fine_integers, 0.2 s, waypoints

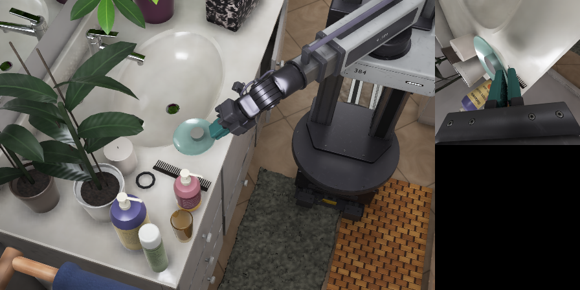R 501 -378 91, 34 -62 -70, -33 62 -71, 6. Base. Camera 1242 -103 1257, -51 -19 -84, -31 95 -2
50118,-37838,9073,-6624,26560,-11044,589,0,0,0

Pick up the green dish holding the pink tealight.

50122,-37829,11864,-6626,26554,-11051,0,-9,0,0
